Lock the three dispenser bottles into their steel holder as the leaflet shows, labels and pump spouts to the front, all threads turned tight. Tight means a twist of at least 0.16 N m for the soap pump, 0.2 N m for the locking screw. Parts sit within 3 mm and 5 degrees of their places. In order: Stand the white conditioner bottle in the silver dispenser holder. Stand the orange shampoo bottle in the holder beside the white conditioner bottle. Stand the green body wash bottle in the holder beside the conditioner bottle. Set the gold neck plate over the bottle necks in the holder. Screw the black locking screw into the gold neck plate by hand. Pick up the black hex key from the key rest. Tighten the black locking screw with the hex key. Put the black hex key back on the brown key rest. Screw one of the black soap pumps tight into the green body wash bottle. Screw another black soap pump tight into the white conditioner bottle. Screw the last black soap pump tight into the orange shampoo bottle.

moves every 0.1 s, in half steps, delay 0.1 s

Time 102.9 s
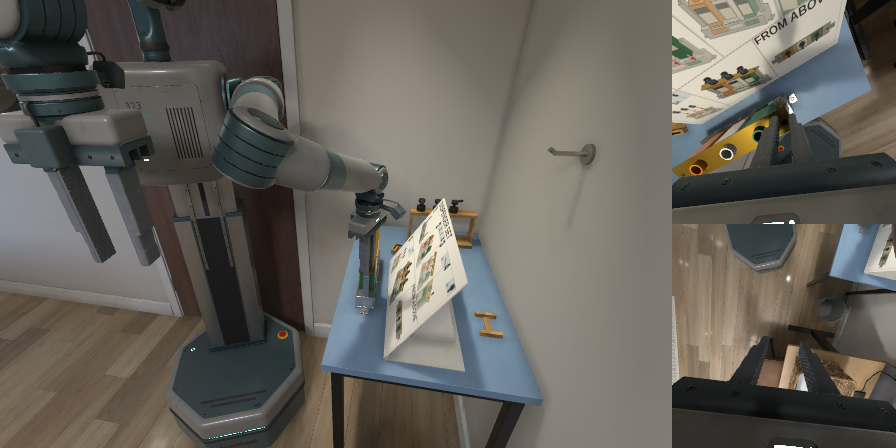C529 R434556330500600500599500486052e351491352 L520633426501600501456501410017e468531368

L498498502500366498500
L498498500500404498500
hold
hold
hold
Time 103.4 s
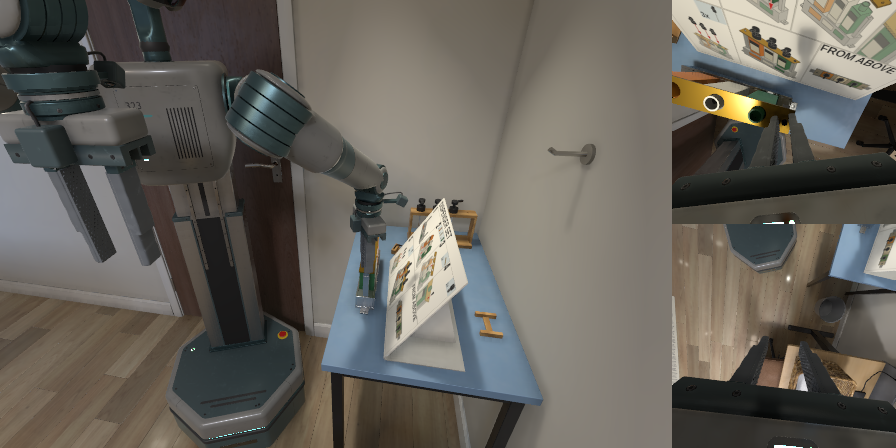C529 R434556331500600500599500486052e351491352 L520633426501600501525501403017e476519370

hold
L498498502500500500483
hold
hold
hold
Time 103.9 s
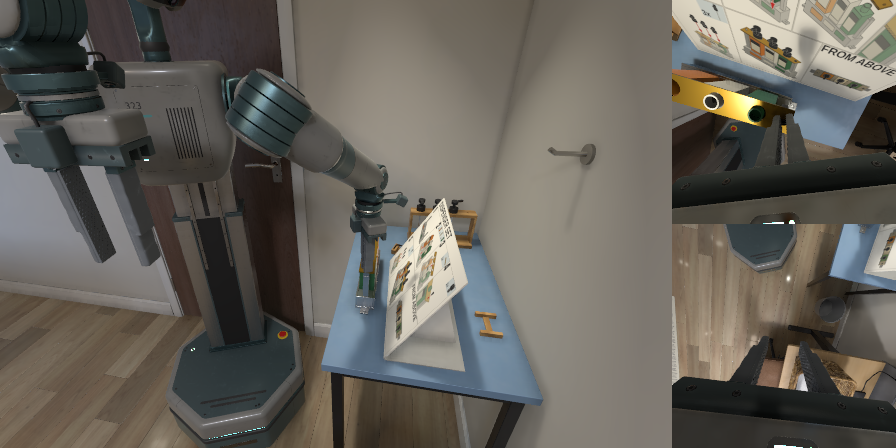C529 R434556330500600500599500486052e351491352 L520633425501600501526501404008e476519370

L498498502500510500500
L498498502500550500500
L498498502500594500500e463546489
L496498503500628500500
L496498503502640502500
L497498505502644502500
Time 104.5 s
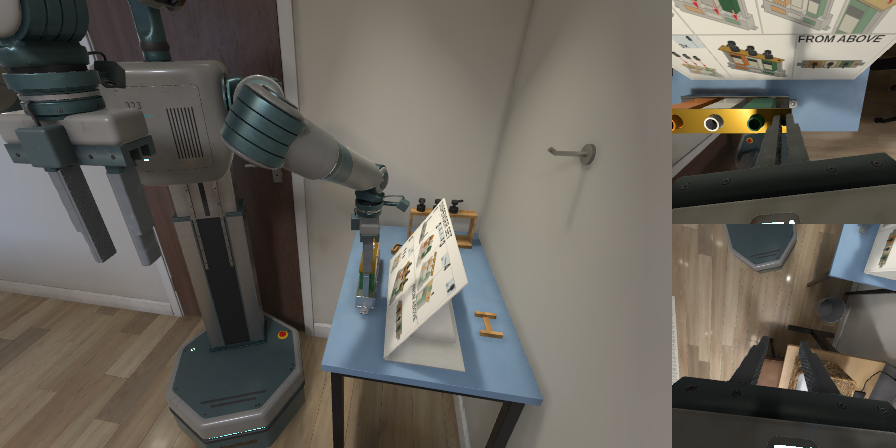C529 R435556331500600500599500486052e351491352 L521633425501600500486501401008e472524369

L497498505502646502500
L497498505500646500500
L499498504502646500500
L499498504502644500500e458574504
L499498504502646500500
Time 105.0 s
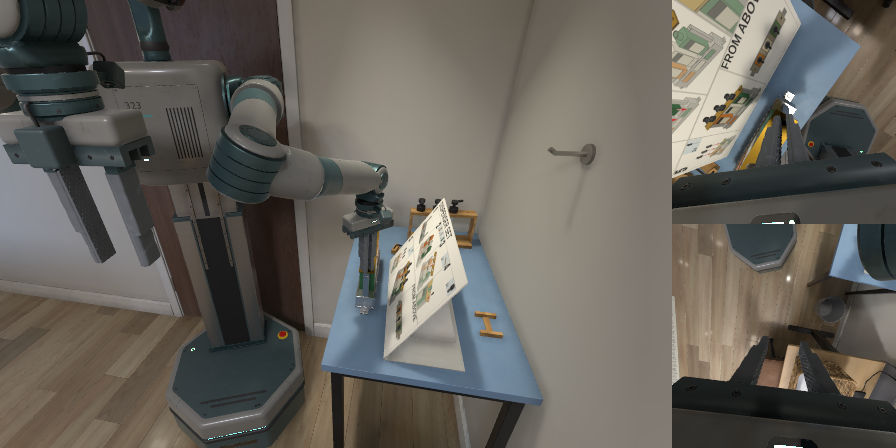C529 R434556330500600500599500486052e351491352 L520633425501600500408501461008e464538368

L499498504502646500500
L499498504502646500500
L499498506502646500500
L501498504502646500500
L501498504502646500500
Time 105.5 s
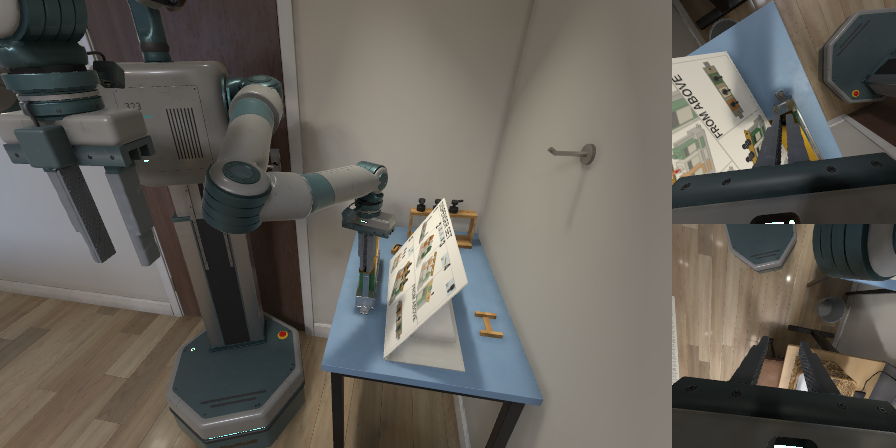C529 R434556330500600500599500486052e351491352 L520633425500600500419500558009e458552370

L501498504502644500500
L501498504502644500500
L501500504502646500500
L501500504502646500500
L501500504502646500500
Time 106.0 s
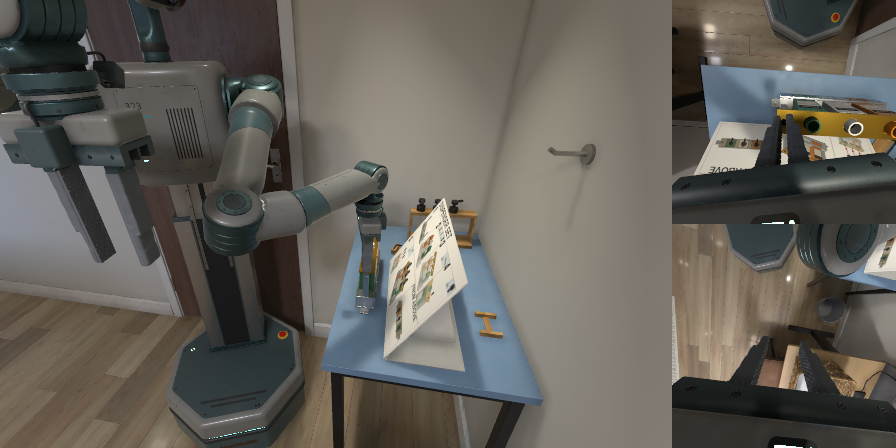C529 R434556330500600500599500486052e351491352 L520633425500600500508500600009e453566374

L501500504502646500500
L500500502502646500500
L500500502502646500500
L500500502500646500500e485564538
L500500502500646500500
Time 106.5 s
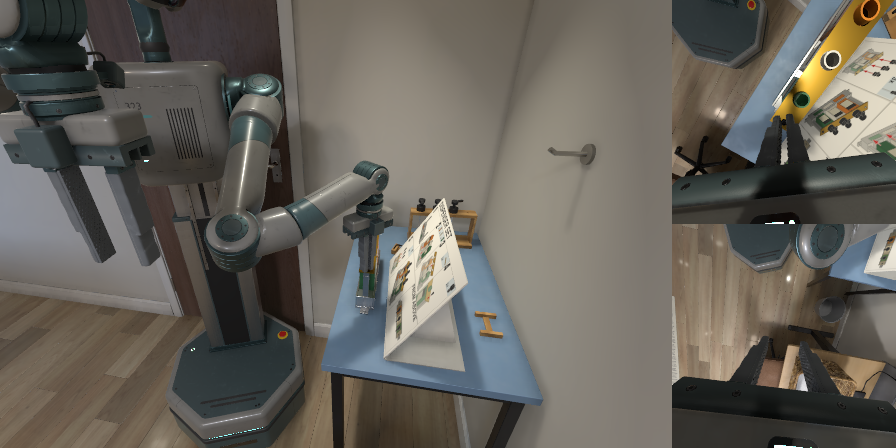C529 R434556330500600500599500486052e351492352 L520633426500600501590500545009e450581381

L500500502500646500500
L500500502500644500500
L500500502500634500500
L498500502500596500500
hold
